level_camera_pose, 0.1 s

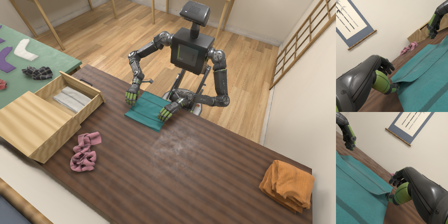R -197 846 635, -11 72 -68, -11 -69 -71, 31, tips 15 24 124, 21 69 125, 4 70 125, -13 70 122, -27 71 109. L 4 845 526, -51 74 -44, 56 68 48, 39, tips 16 -17 125, 21 -74 126, 4 -68 125, -12 -69 122, -28 -71 109. Base. Camera 886, 4 83 56, 100 -5 0
R451712409489572432489431429031t500500500i500500500m500500500r500500500l500500500 L501711382449574456556568548039t500500500i500500500m500500500r500500500l500500500 B500500500

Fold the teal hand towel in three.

Rt501499500 L501711382449574456556567548032t499495500i500504500m500499500
